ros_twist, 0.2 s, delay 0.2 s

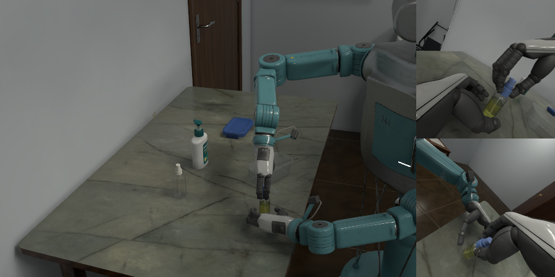R 574 -57 97, 0 0 -100, 63 78 0, 16, tips 17 30 125, 21 62 125, 4 60 125. L 581 -43 41, -33 -89 -31, -94 34 0, 53, tips 15 -13 124, 20 -80 125, 3 -81 125. Camera 1168 910 866, -35 -81 -46, -91 42 -4

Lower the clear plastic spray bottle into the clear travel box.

right_twist: {linear: {x: -0.094, y: -0.132, z: 0.094}, angular: {x: 0.00, y: -0.01, z: 0.08}}
right_gripper: {position: 0.001}
right_thumb: {thumb_x: 0.000, thumb_y: 0.000, thumb_z: 0.000}
right_index: {index_x: 0.000, index_y: 0.000, index_z: 0.000}
right_middle: {middle_x: 0.000, middle_y: 0.000, middle_z: 0.000}
left_twist: {linear: {x: 0.033, y: 0.106, z: 0.073}, angular: {x: 0.00, y: 0.00, z: 0.03}}
left_gripper: {position: 0.053}
left_thumb: {thumb_x: 0.000, thumb_y: 0.000, thumb_z: 0.000}
left_index: {index_x: 0.000, index_y: 0.000, index_z: 0.000}
left_middle: {middle_x: 0.005, middle_y: 0.000, middle_z: 0.000}
